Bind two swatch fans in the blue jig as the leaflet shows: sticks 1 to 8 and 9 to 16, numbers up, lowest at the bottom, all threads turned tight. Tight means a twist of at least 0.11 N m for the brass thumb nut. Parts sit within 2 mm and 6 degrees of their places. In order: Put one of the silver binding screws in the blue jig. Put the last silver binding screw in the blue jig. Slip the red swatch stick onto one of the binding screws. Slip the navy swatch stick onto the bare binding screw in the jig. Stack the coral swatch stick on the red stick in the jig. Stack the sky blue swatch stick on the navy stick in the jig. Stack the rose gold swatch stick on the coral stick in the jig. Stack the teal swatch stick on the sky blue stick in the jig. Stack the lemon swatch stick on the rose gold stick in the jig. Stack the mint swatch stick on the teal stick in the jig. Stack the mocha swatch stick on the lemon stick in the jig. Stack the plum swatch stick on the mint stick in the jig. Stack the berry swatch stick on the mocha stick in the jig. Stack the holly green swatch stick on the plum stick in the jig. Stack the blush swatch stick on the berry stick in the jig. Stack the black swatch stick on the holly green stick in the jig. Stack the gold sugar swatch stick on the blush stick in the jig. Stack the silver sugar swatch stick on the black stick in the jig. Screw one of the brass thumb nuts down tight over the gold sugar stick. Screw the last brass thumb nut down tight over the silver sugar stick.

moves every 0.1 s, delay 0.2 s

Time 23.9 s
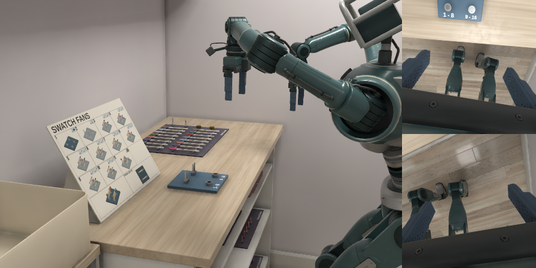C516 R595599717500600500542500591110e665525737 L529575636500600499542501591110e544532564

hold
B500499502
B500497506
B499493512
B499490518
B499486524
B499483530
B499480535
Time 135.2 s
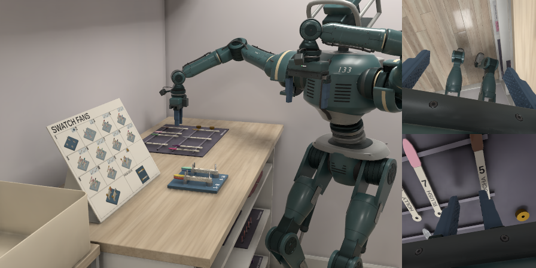C516 R475637798500600499530501595030e544553802 L580575606501600500428500569110e653532595

R499500505
hold
hold
R499508499501499500495
R499514499501499500494
R499516499500500500500
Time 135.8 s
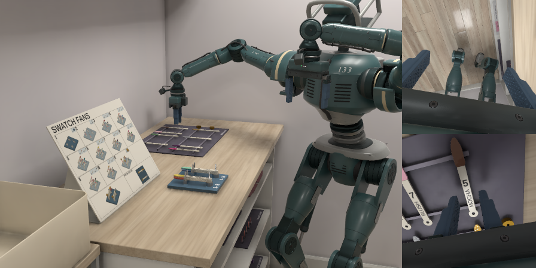C516 R474637803500600499530501595030e543554802 L580575606501600500428500569110e653532595

R500513500
R500508500
hold
hold
R500499500500500500476
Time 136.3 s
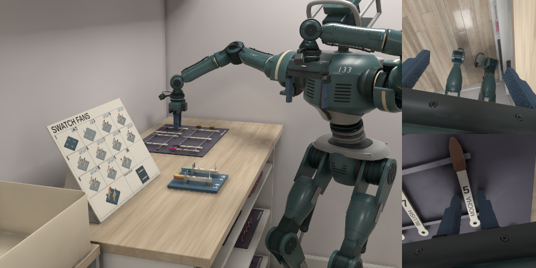C516 R474644803500600500529500596024e541556801 L580575606501600500428500569110e653532595

hold
R500500500
hold
hold
hold
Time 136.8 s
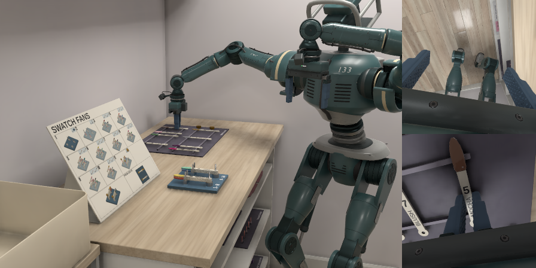C516 R474644803500600500529500596011e541556801 L580575606501600500428500569110e653532595

R500488496
R501477489
R504478472
R507488454
R508495444
R508496442499500500500
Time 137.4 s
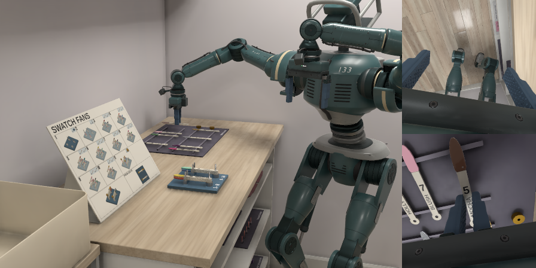C516 R475637795500600500529500596011e543553802 L580575606501600500428500569110e653532595

R508496441
R508497441
R508497440
R508497441
R508497441
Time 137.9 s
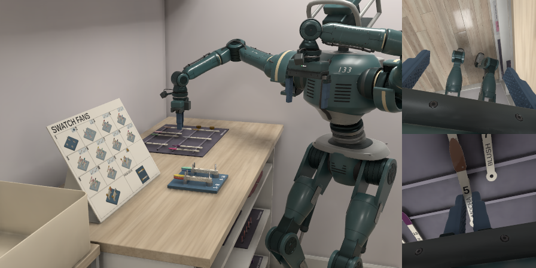C516 R479634765500600500529500596011e541553800 L580575606501600500428501569110e653532595

R508497441
R508497441
R509497440
R509498441499500500500
R508498441
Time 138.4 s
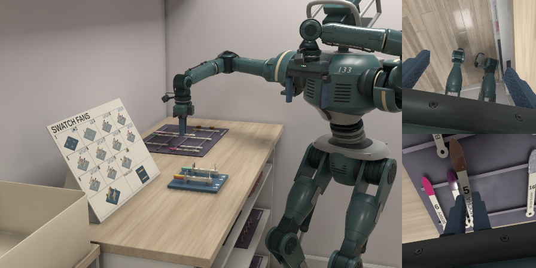C516 R483632734500600501529499596011e531566793 L580575606501600500428501569110e653532595

R508498441e478533460
R508497442
R508497441
R508498441
R508498442
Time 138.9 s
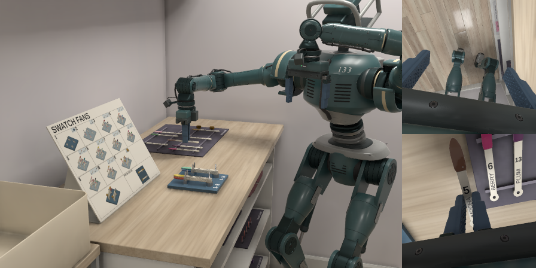C516 R487631703500600500529500596011e519584774 L580575606501600500428501569110e653532595

R508498442
R509498441
R508498441
R508498442
R508498441
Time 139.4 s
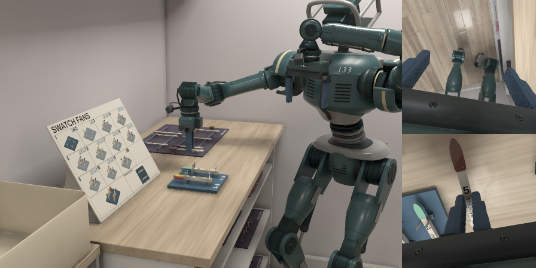C516 R492630673500600500529499596011e513593745 L580575606501600500428501569110e653532595

R508498442
R508499442e512488445
R508501444
R507502447499500501500
R505504458
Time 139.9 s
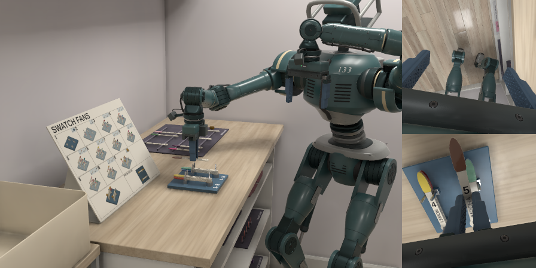C516 R496629642501600501529499596011e517591715 L580575606501600500428501569110e653532595

R503504471
R500503486
R500501495
hold
hold
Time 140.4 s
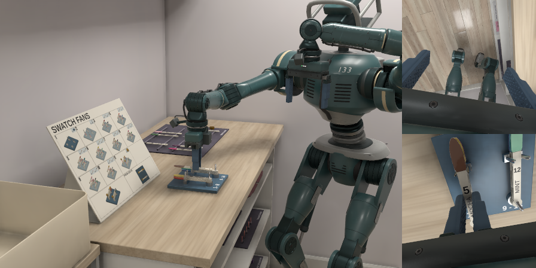C516 R498630626500600500529500596011e526585695 L580575606501600500428501569110e653532595

hold
R500502500
R500504500
R500505499
R500505500
R500505500
R499506500
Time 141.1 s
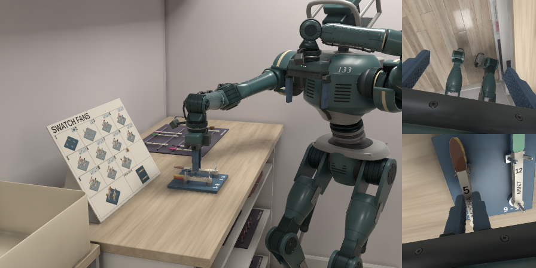C516 R498631626500600500529500596011e526586695 L580575606501600500428500569110e653532595

R500506500
R500505500
R500505500
R500505500
R500506500
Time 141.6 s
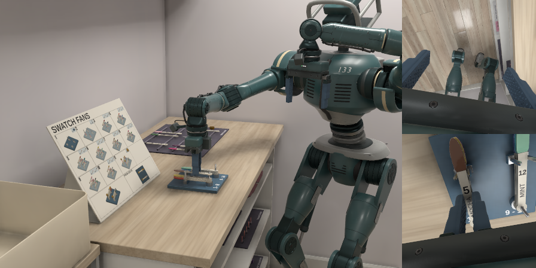C516 R498634626500600500529500596011e526587695 L580575606501600500428500569110e653532595

R500505500
R500504500
hold
R500501500500500500513
hold
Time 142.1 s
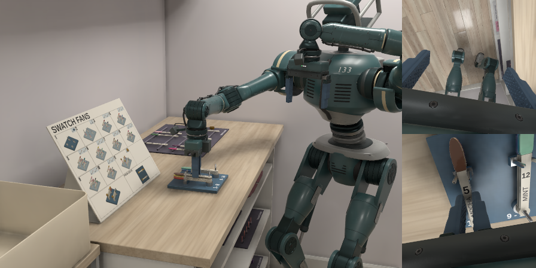C516 R498637626500600500529500596011e527588695 L580575606501600500428500569110e653532595

hold
hold
hold
hold
R500488503
R499477510
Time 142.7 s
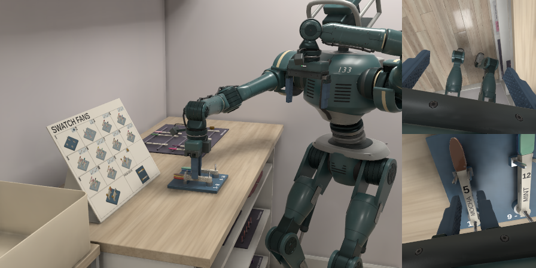C516 R498637626500600500529500596024e527588695 L580575606501600500428500569110e653532595

R498480528
R496492546
R496501556e477514558
R496504558500500499503
R496505559
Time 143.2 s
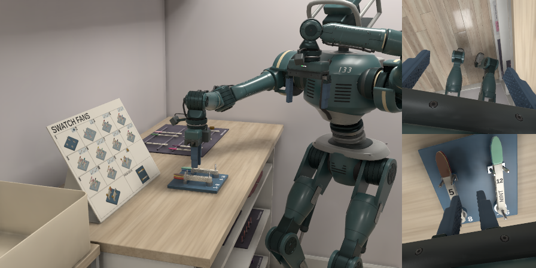C516 R497630636499600500529501596024e520590707 L580575606501600500428500569110e653532595

R496505559501500499500
R496505559
R496505559
R495505559
R495505558
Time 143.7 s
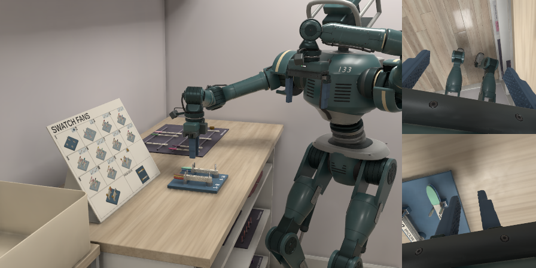C516 R495632667499600500529501596027e514595738 L580575606501600500428500569110e653532595

R495505558
R495505558500500499503
R496505559
R496504558
R496504556
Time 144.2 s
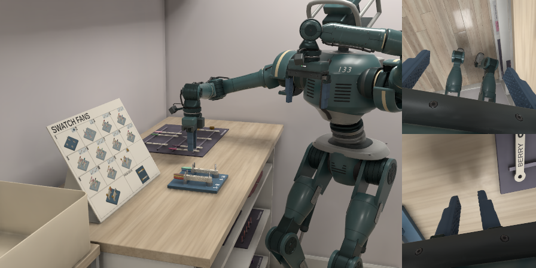C516 R493635697500600500529501596028e518590768 L580575606501600500428500569110e653532595

R496504552
R496503541
R497502529
R499501516
hold
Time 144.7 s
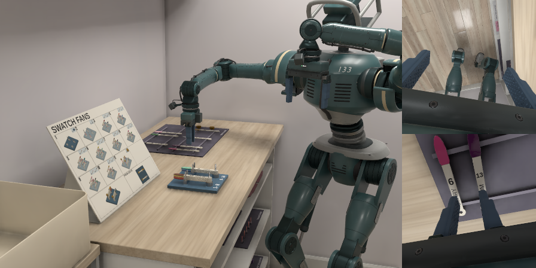C516 R491637724500600499529501596030e527572789 L580575606501600500428500569110e653532595

hold
hold
R500507501500500500495
R500514501500500500494
R500516501
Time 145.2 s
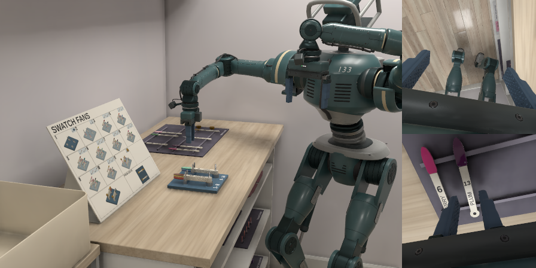C516 R490637728500600500529500596030e529569791 L580575606501600500428500569110e653532595

R500513501
hold
R500502500
hold
R500500500500500500476
